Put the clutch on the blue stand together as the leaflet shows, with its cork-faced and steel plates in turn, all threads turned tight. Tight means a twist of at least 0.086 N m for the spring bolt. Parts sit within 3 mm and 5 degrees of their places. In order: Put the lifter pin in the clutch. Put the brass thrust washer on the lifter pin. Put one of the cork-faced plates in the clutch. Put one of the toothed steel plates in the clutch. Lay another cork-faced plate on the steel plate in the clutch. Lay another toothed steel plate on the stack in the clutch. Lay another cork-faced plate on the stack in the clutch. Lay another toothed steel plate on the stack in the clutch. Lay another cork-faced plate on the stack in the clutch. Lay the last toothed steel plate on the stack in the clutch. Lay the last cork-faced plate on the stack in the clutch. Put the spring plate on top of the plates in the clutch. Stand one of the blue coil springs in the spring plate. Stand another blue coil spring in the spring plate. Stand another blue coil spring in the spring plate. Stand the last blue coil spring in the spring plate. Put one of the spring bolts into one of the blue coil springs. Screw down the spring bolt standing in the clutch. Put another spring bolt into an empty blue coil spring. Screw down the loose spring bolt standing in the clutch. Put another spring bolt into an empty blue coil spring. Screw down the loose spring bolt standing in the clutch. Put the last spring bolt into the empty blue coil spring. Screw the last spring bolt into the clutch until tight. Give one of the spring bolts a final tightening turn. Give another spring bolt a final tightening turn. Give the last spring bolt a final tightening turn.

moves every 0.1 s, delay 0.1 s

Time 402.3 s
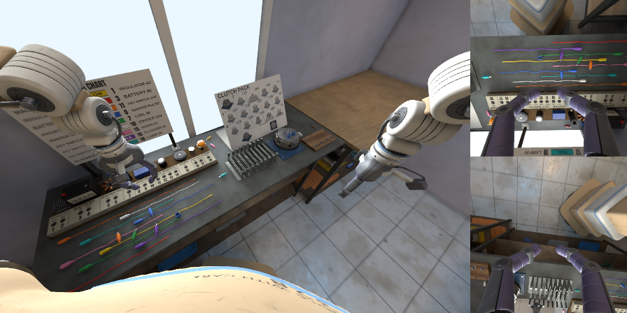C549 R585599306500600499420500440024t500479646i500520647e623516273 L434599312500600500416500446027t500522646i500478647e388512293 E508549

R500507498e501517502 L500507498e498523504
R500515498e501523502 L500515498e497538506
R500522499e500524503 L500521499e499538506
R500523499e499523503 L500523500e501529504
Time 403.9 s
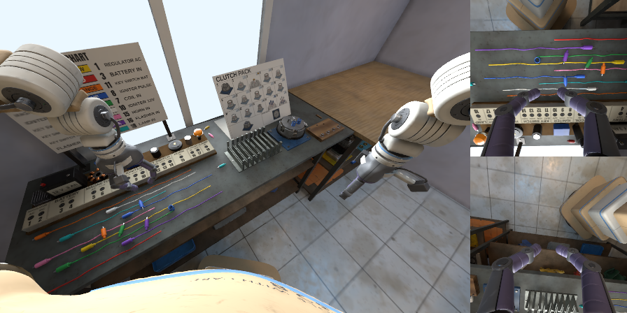C549 R584599305500600499420500440024t500479646i500520647e623518272 L432599311499600500415500447027t500522646i500478647e385518293 E508549

L466503517504500502500e487492484
L459504520505500503500e486493482
L454505522506500503500e485498481
L455505522506501504500e485506484
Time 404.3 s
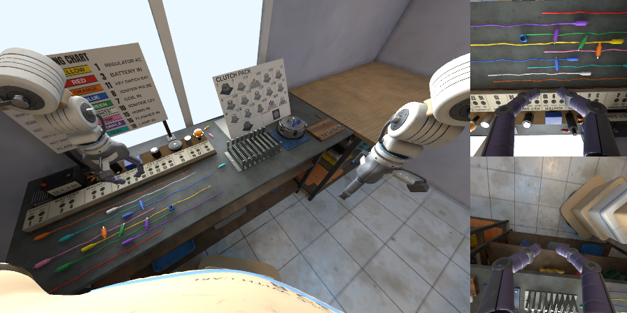C549 R585599305500600499420500440024t500479646i500520647e623519272 L418602319496600506415500447027t500522646i500478647e380516287 E508549

L455505522506501504500e488509487
L455505522506500504500e490510489
L455504522506500504500e490513490
L456504522506500504500
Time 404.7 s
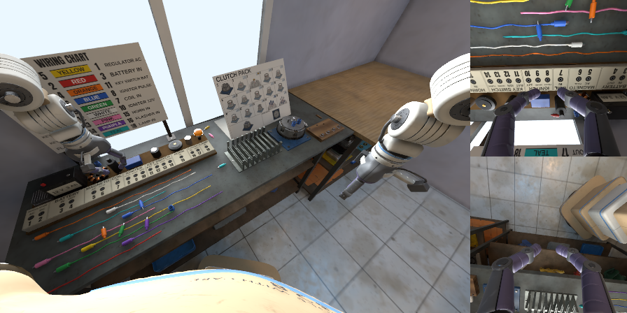C549 R585599305500600500420500440024t500479646i500520647e624518272 L396604330492599514415500447027t500522646i500478647e373521279 E508549

L455505522506500504500
L456505522506500504500
L455504523506500504500
L455504522506500504500e499510501
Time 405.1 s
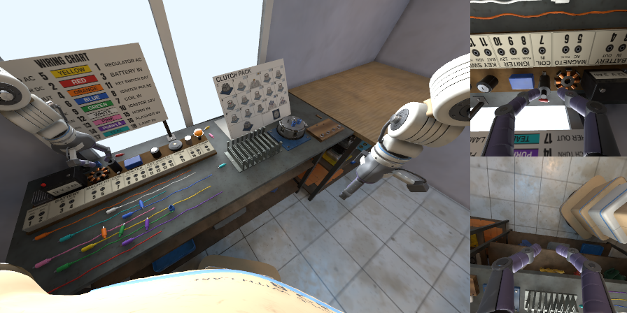C549 R585599305500600499420500440024t500479646i500520647e624519272 L377607340487597521415501447027t500522646i500478647e371525276 E508549

L456504522506500505500e500512503
L457506521506500504500e501513505
L464511518506500504500
L473516514505500503500
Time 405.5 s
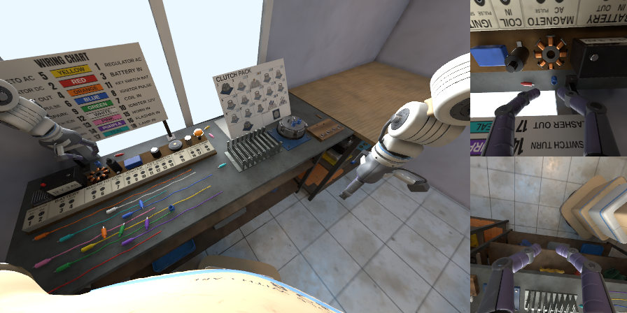C549 R585599305500600500420500440024t500479646i500520647e624518272 L359611349483594528415500448027t500522646i500478647e371530277 E508549

L486519508
L496519502
L501511500
hold
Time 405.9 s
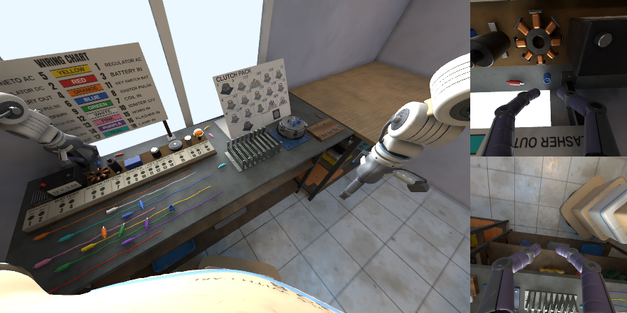C549 R585599305500600499420500440024t500479646i500520647e624519272 L354619351481594530415500448027t500522646i500478647e372533280 E508549

L502498499
hold
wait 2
L502498499
hold
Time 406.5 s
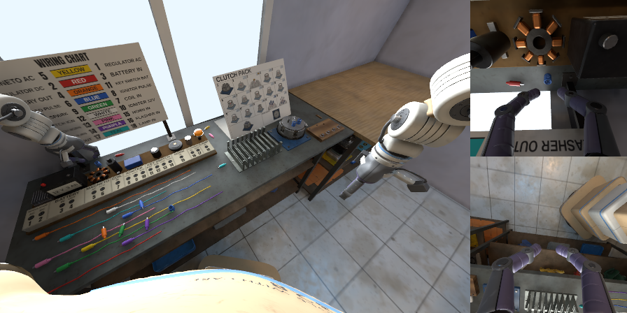C549 R585599305500600499420500440024t500479646i500520647e624519272 L355619352481593530415500448027t500522646i500478647e372533279 E508549

hold
hold
L499506503
L497514506
L497519506
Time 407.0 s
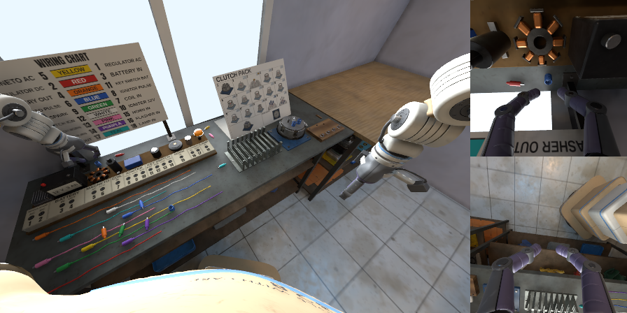C549 R585599305500600500420500440024t500479646i500520647e624519272 L354621353481593530415500448027t500522646i500478647e374534282 E508549

L497518505500501501500
L498517502
L500514500t500495500i500505500
L501507499
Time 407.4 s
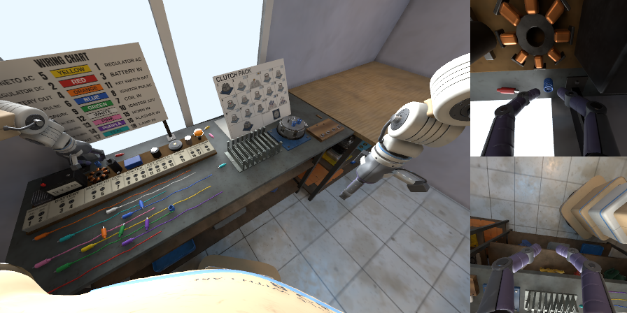C549 R585599305500600499420500440024t500479646i500520647e624518272 L353630355481593530414499448027t500522646i500478647e376538286 E508549

L502500499i500505500
Lt500495500i500505500
L501498498i500505500
Lt500496500i500505500
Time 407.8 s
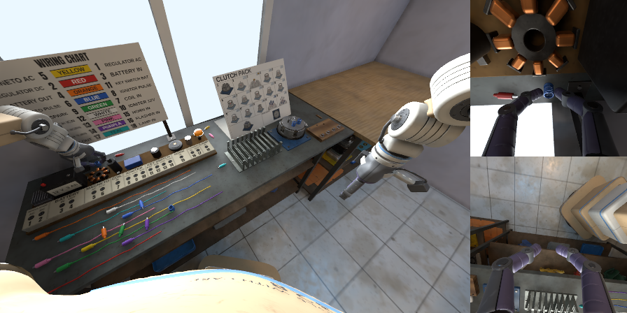C549 R585599305500600499420500440024t500479646i500520647e624519272 L353631355481593530414499448015t500516646i500484647e376539286 E508549

Lt500499500i500503499
Lt500496498i500507497
Lt500492497i500512495
Lt500491496i500513494
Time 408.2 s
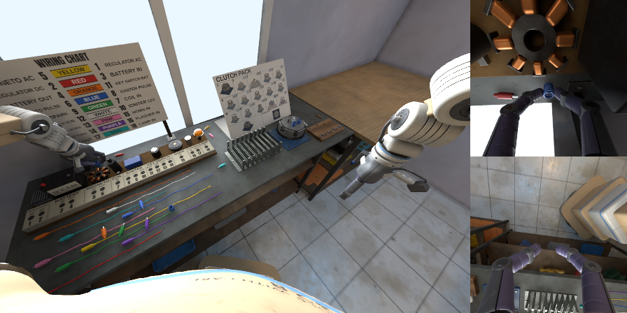C549 R585599305500600499420500440024t500479646i500520647e624519272 L353631355481593530414499448013t500515646i500486647e376539286 E508549

Li500513495
L501494499t500491497
L501490499
L501488498
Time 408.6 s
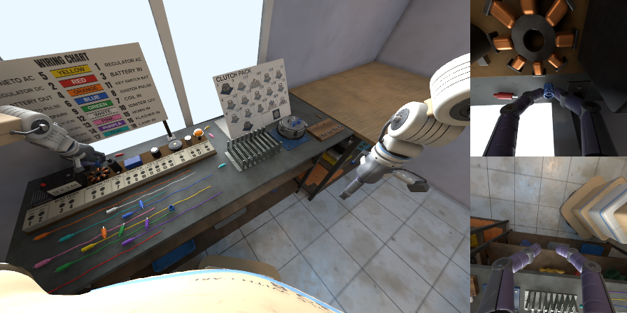C549 R585599305500600499420500440024t500479646i500520647e624518272 L353630355481593530414499448011t500515646i500486646e376538285 E508549

L501486498
L503480495
L505472492
L508466487
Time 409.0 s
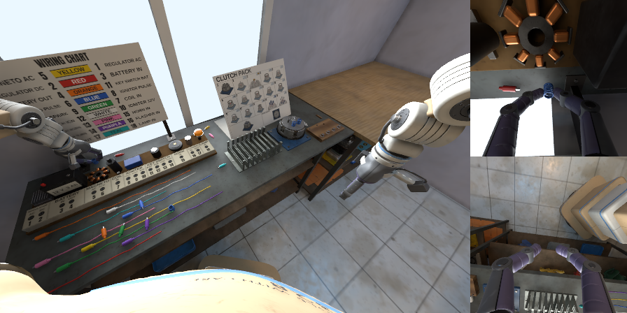C549 R585599305500600499420500440024t500479646i500520647e624518272 L354623354481593531414500448011t500514646i500486646e373534281 E508549

L512463482
L518466478
L526470475
L537477472
